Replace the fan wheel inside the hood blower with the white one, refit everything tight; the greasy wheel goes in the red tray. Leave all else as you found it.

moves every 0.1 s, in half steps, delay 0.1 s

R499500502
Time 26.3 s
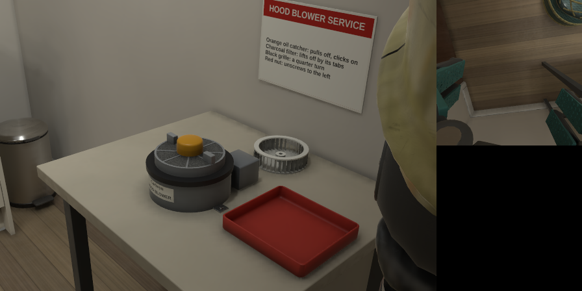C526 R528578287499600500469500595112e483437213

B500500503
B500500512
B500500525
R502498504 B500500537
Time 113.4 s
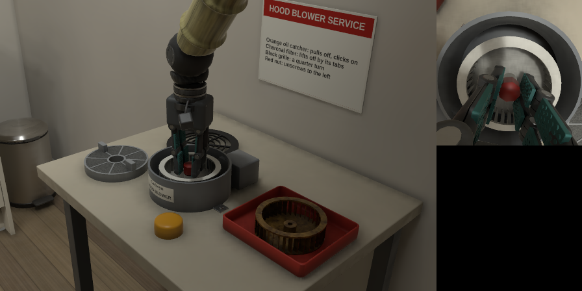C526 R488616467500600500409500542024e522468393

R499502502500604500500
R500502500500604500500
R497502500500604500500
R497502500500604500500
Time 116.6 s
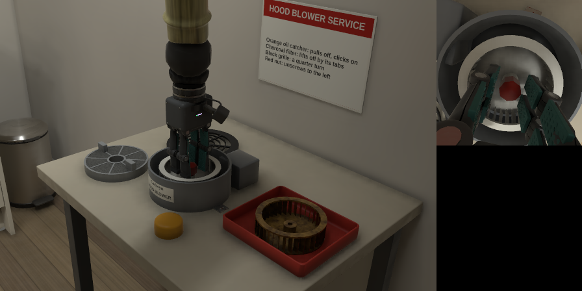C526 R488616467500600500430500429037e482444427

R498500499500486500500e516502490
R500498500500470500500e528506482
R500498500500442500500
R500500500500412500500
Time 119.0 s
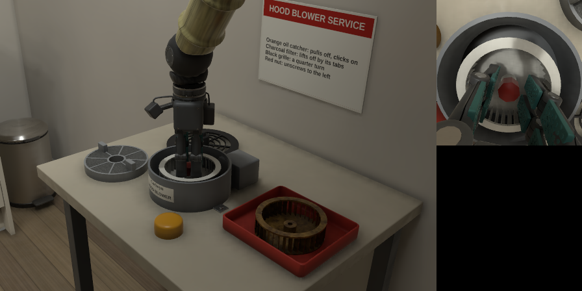C526 R488616466500600499492501600037e521466395

R500500500500400500500
R499498502500398500500
R499498502500398500500
R498500499500400500500
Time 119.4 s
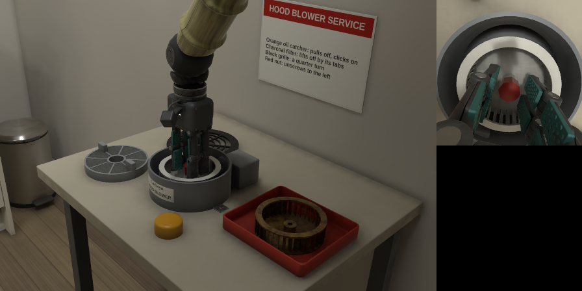C526 R488616467500600499425500566037e523469392

R498500499500410500500
R500500500500434500500e500498500
R499500502501460498500
hold
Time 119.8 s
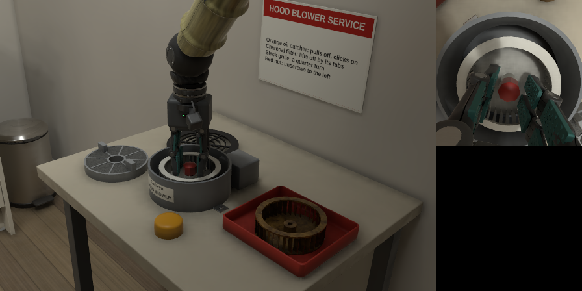C526 R489616466500600499400500508037e524471391

R498498499500496500500
hold
R500500500500500500476
hold
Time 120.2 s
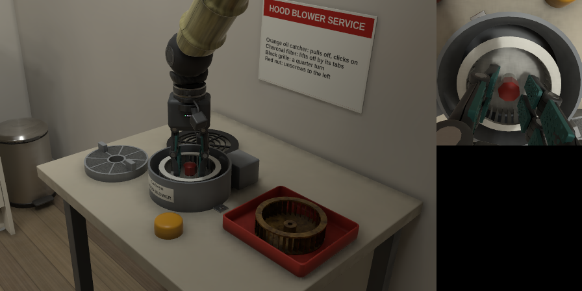C526 R488616466500600500400500500037e524470391

hold
hold
R499500502500506500490
R499502502500520500490
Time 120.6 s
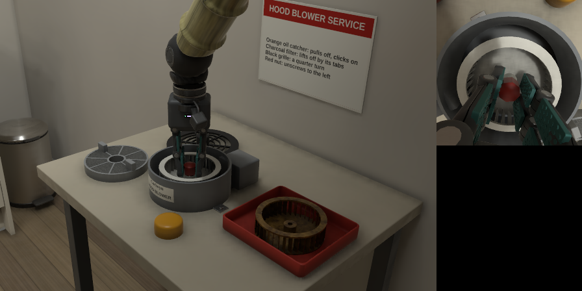C526 R488616466500600500400500500024e523470392

R499502502500544500500
R499502502500574500500
R499502502500596500500
R499502502500604500500
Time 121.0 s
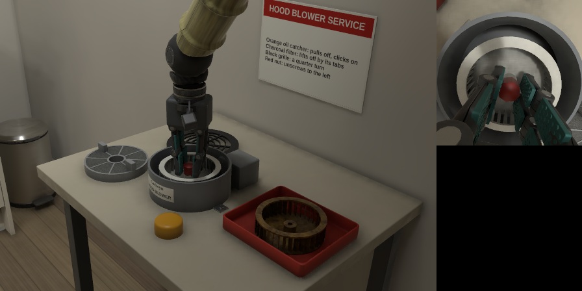C526 R488616466500600500405500532024e523470392

R499502502500606500500
R499502502500606500500
R499502502500606500500
R500502500500606500500e490488512
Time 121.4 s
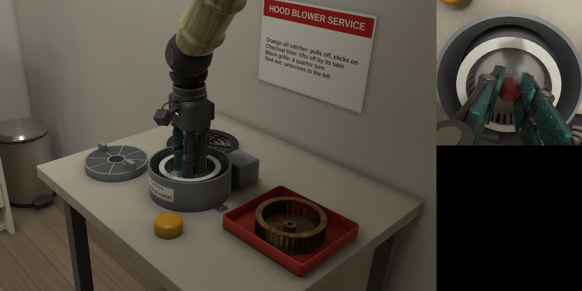C526 R488616466500600500456501590024e522468394

R500502500500606500500
R499502502500604500500
R499502502502604501500e486488517
R499502502502604501500
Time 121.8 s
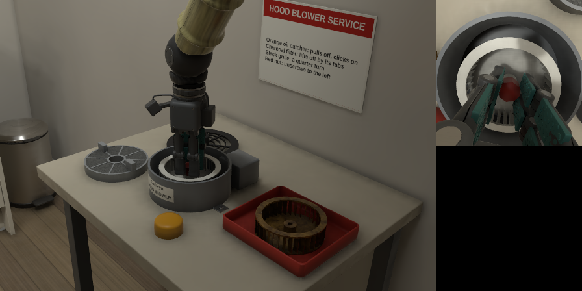C526 R488616467500600499533501595024e519465396

R499502502500604500500
R499502502500604500500
R499502502502606501500e481480520
R499502502502604501500
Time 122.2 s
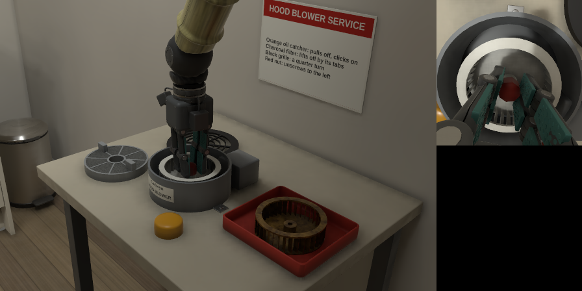C526 R488616467500600499594500534024e515461401

R499502502500604500500
R499502502500604500500
R497502500500604500500
R497502500500604500500e462472533
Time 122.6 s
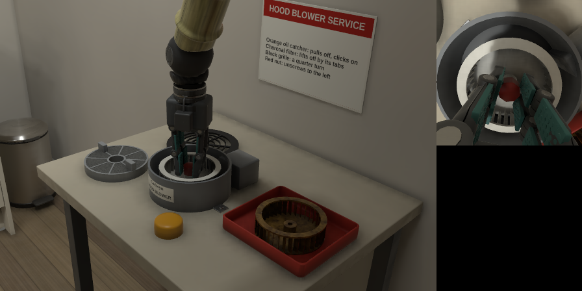C526 R489616467500600499594500466024e511457405

R497502500500604500500
R497502500500604500500
R497502500500604500500
R497502500500604500500
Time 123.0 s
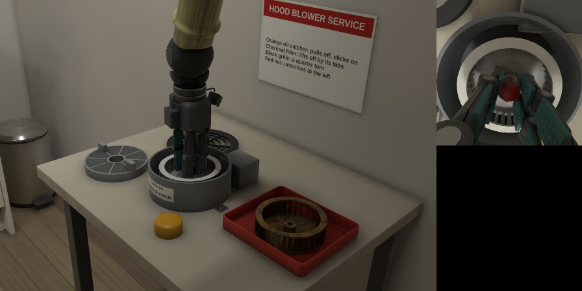C526 R489616466500600499533499406024e501451414

R497502500500604500500e446478541
R497502500500604500500
R497500500500598500500
R497500500500578500500
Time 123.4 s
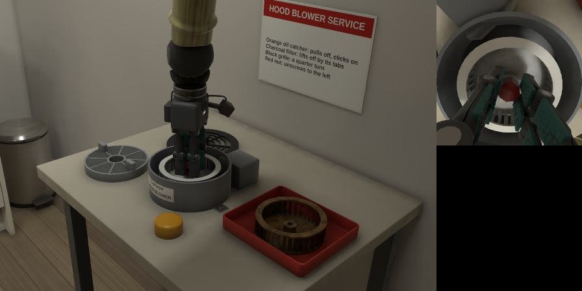C526 R489616466500600499466499406024e493447420

R497500500500552500500
R499500502500526500500
hold
hold
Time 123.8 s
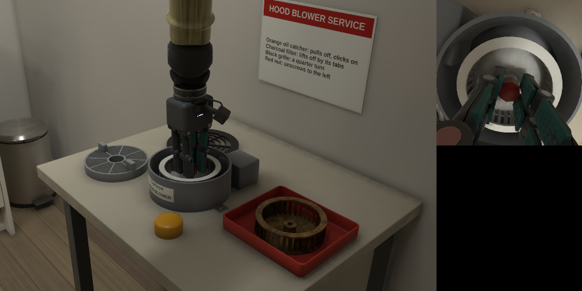C526 R489616466500600499430499428024e487446423

R499500502500500500513
hold
hold
hold
